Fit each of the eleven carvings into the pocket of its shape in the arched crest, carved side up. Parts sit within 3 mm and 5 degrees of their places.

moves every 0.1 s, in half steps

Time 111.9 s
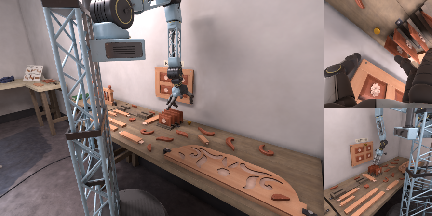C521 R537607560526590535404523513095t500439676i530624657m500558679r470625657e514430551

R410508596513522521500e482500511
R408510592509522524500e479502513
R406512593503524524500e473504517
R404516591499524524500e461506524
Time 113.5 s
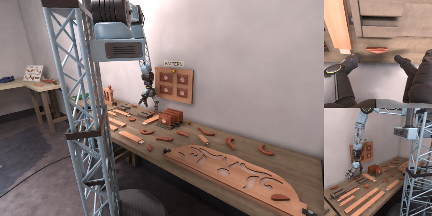C521 R474631616506599508424499565095t500439676i530624657m500558679r470625657e455454576

R502502498500500500500
hold
hold
R502506500
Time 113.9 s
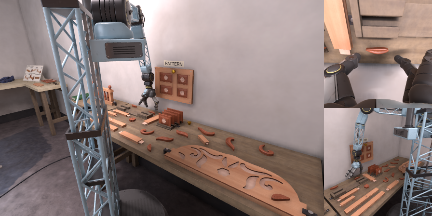C521 R474632616506599508424499565095t500439676i530624657m500558679r470625657e455454576

R500518498
R502534496500498498500
R502544498
R502544498
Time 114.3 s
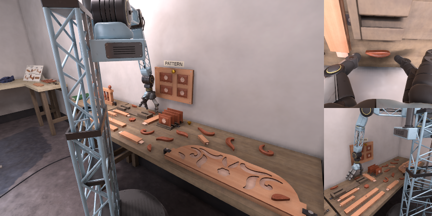C521 R475639615506599508424500564095t500439676i530624657m500558679r470625657e454461576

R502532498502500500500
R500518498
R500506500
hold
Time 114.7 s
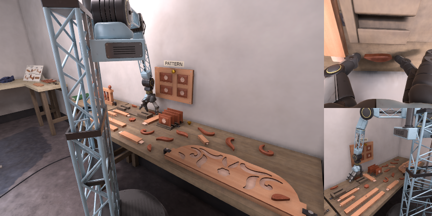C521 R475644615506599509424499564095t500439676i530624657m500558679r470625657e455465576

hold
R500500498t500501500
R498500496t500505500m500497500
R496498496t500505500m500496500
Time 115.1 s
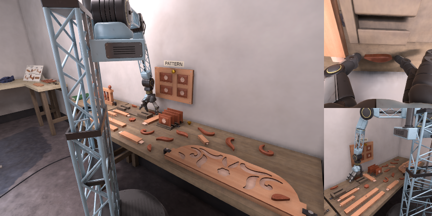C521 R475644615506599509424499564092t500441676i530624657m500557679r470625657e456465576

R498498498
Rm500496500
Rt500502500m500496500
Rm500495500
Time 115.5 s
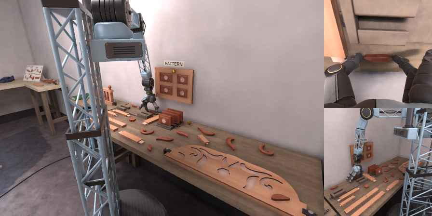C521 R475644615506599509424499564084t500444676i530624657m500552679r470625657e455465576

Rt500504500m500495500
Rt500504500m500495500
Rt500504500m500495500
R500496500t500502499i500499501m500496499r500498502
R500480500i500496503m500495499r500493506
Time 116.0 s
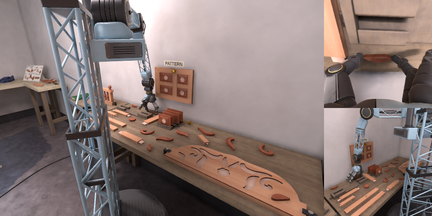C521 R474644615506599509424499564079t500446676i530624657m500549679r470624657e455465576

R500458498t500503500i500495504m500495499r500493506
R500426500t500504500i500495504m500495500r500493506
R502402496500502500500t500504500i500493505m500496500r500494504
R509406484506510500500t500502500i500505496m500498500r500507494
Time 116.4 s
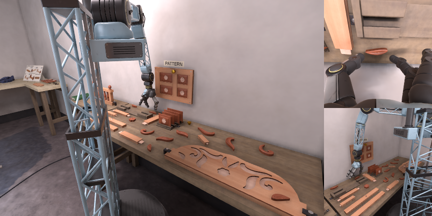C521 R475629615506599510424499565069t500450676i530618663m500543678r470616664e456450575

R509448484506510500500t500505500i500507494m500496500
Rt500505500m500495500
Rt500505500
Rt500505500m500495500
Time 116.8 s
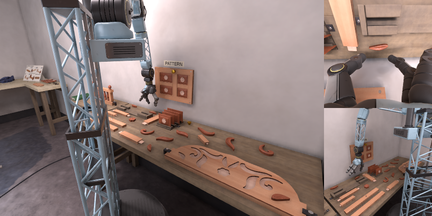C521 R476623613507599512427497568060t500454676i530621660m500538678r470624657e458443574

Rt500505500m500495500
Rt500505500
R500500500t500505500m500495500
Rt500505500m500496500
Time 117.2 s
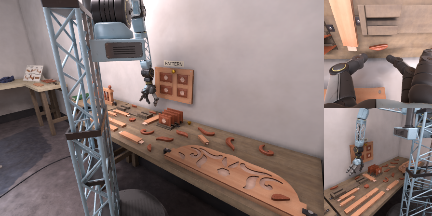C521 R476623613507599512427497568050t500460676i530621660m500533678r470625657e458443574

Rt500505500m500496500
Rt500505500m500496500
Rt500505500m500496500
Rt500505500m500496500
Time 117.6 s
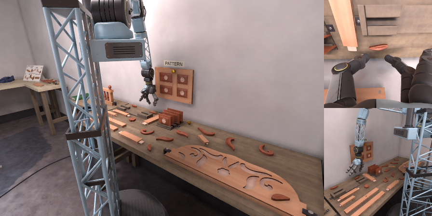C521 R476623613507599512427497568040t500465676i530621660m500528678r470625657e458443574

Rt500505500m500496500
Rt500505500m500496500
Rt500505500m500496500
Rt500505500m500496500
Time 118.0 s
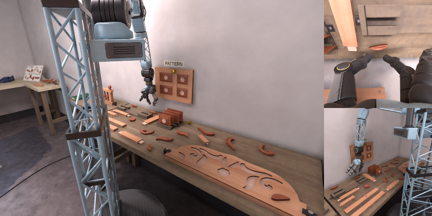C521 R476623613507599512427497568030t500471676i530621660m500524678r470625657e458443574

Rt500505500m500496500
Rt500505500m500496500
Rt500505500m500496500
Rt500505500m500496500
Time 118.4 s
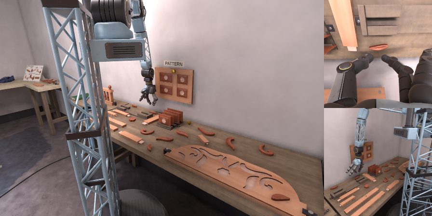C521 R476623613507599512427497568021t500475676i530621660m500520678r470625657e458443574

Rt500505500m500496500
Rt500505500m500496500
Rt500505500m500496500
Rt500505500m500496500
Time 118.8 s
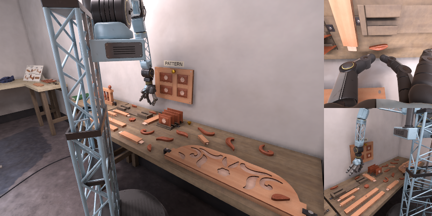C521 R476623613507599512427497568009t500482676i530621660m500514678r470625657e458443574

Rt500505500m500496500
Rt500505500m500496500
Rt500505500m500496500
R500492500t500496500i500505496m500505500
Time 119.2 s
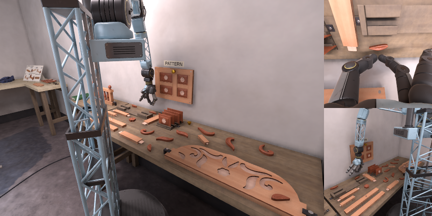C521 R476623613507599512427497568000t500487676i530621660m500510678r470625657e458443574

R498474500t500491500m500509500
R492462508504500502500t500488500m500512500
R477464527514498507500t500488500i500501499m500512500
R462476546525496511500t500488500m500512500
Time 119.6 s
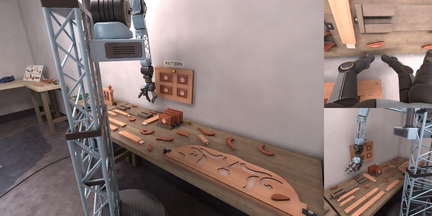C521 R473616616505598517427492567021t500477676i530625657m500521678r470625657e462437572

R451496558531496515500t500488500m500511500
R449518560531496515500e612546489
R460550548525498513500t500495500e588578496
R473568529516498509500m500502500e566590499
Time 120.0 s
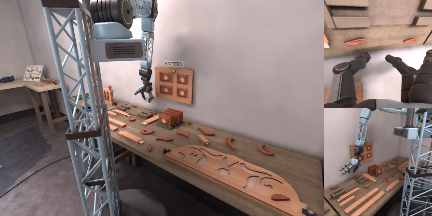C521 R463620628496593535427473562042t500466676i530625657m500532678r470625657e480445570

R489562513e542576500
R498542502
R498520498
hold
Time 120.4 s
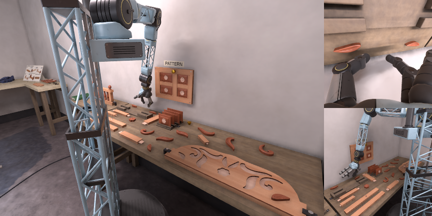C521 R461629630494592538427470561044t500465676i530625657m500532678r470625657e485456571

R502500498502500500500
hold
hold
R498510502
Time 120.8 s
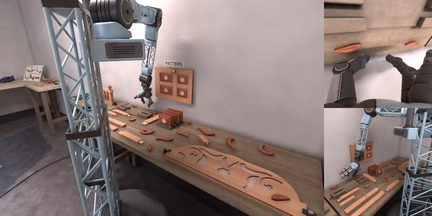C521 R462629630494592539427469561044t500465676i530625657m500532678r470625657e486456571

R496524504
R496538502
R498544502
R500538502
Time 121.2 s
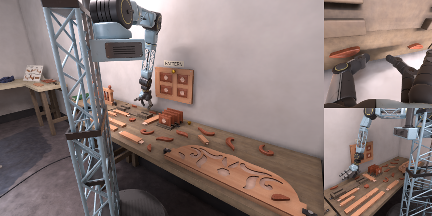C521 R461637630494592539427469561044t500465676i530625657m500532678r470625657e485464571

R500526500
R502512492
R503502484
R507498478
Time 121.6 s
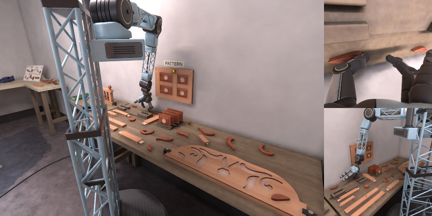C521 R461640629494592539427469561044t500465676i530625657m500532678r470625657e486467571

R509500474
R509500474
R507500472
R509500472
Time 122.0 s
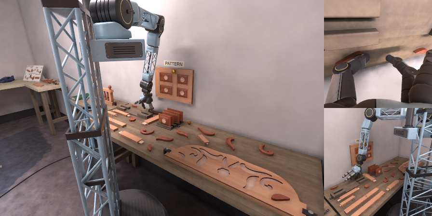C521 R463641623494592539427469561044t500465676i530625657m500532678r470625657e490467570

R509500472
R505500478
R503498484e518498493
R502490494
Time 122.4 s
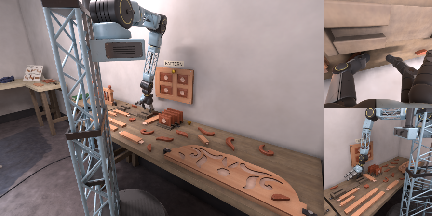C521 R464640618494592539427469561044t500465676i530625657m500532678r470625657e494466568

R502478504
R498464504
R498454500
R500458500
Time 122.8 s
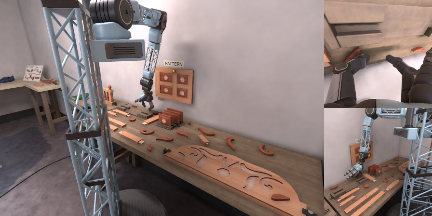C521 R464633619494592539427469561044t500465676i530625657m500532678r470625657e494459568

R500470500
R500484500
hold
hold
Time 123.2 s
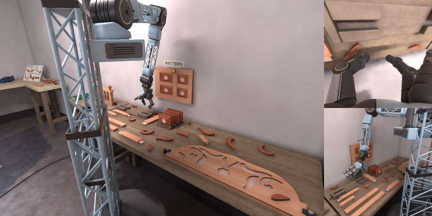C521 R464629619494592539427469561044t500465676i530625657m500532678r470625657e493455568

R500478500
R500456500
R504440502500506500500
R512438505500514500500
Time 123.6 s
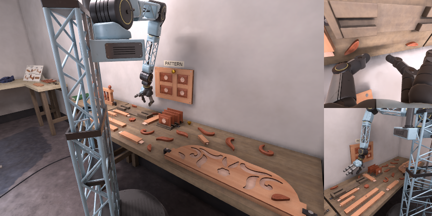C521 R465621619494592539428469562044t500465676i530625657m500532678r470625657e492447567

R521460511500524500500
R525492513498532500500
R521532511500528500500e483530513
R514560509500520500500e493560514
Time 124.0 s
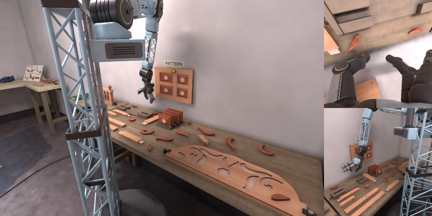C521 R469619622502592540442469575044t500465676i530625657m500533678r470625657e488444568

R510564504500510500500e500560510
R502548500e502548506
R498524498e504524502
Re498510502
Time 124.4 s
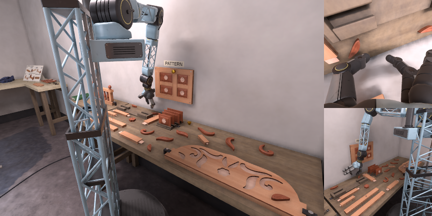C521 R471629622504592539445469578044t500465676i530625657m500533678r470625657e488455570

R500500500
hold
R500500500
R500510500
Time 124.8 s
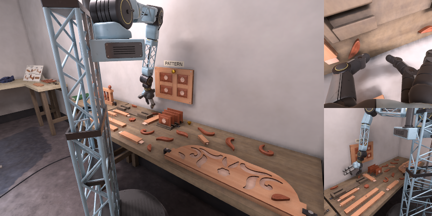C521 R471630622504592539445469577044t500465676i530625657m500533678r470625657e488455570

R498524502
R498538504
R498544504
R500538502e506540504
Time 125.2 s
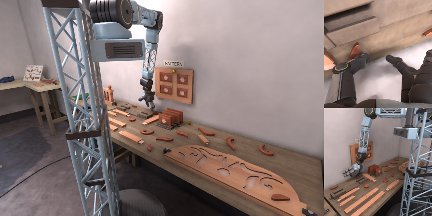C521 R470637623504592539445469577044t500465676i530625657m500533678r470625657e487462571

R500526498e504528500
R500512492e508514498
R495504484e508504498
R497498482e512500499
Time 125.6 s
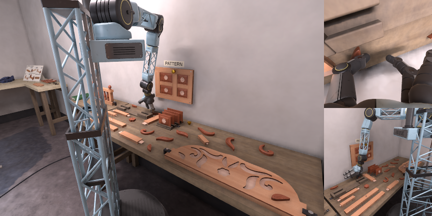C521 R470641622504592539445469577044t500465676i530625657m500533678r470625657e488466570

R499498484e508500498
R500492494e500494500
R500478504e498480500
R502464504e496466500
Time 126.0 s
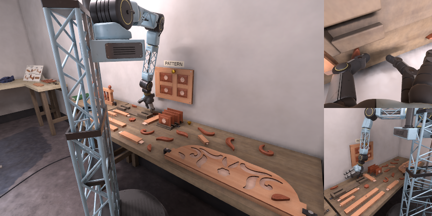C521 R470639620504592539445469577044t500465676i530625657m500533678r470625657e489464570

R502452502e498454498
R500458500e496460498
R500470498e496470498
R500484498e500482498
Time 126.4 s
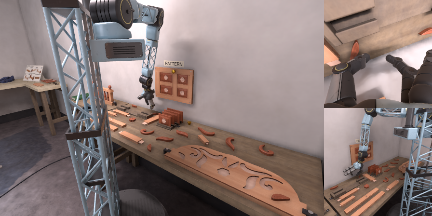C521 R470630620504592540445469577044t500465676i530625657m500533678r470625657e489455570

R500494500e498494500
Re500500500
hold
hold
